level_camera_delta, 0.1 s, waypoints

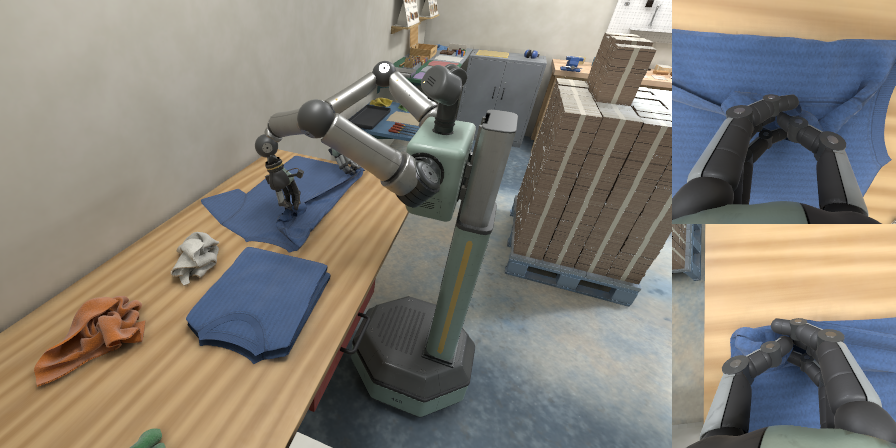R 104 735 1542, 57 76 -31, -44 -5 -90, 0, tips 0 1 139, 23 -4 140, 0 17 148, -23 7 145. L -136 722 1184, 34 93 -12, -38 2 -92, 0, tips 0 1 141, 23 6 140, 0 -15 148, -23 -1 143. Base. Camera 1635, 2 55 83, 100 -3 0

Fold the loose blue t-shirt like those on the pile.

R503493498504499509500t500516489i500500500m500477491r500488494 L505481499501500500500t500481487i500501500m500523491r500508495 B499500500
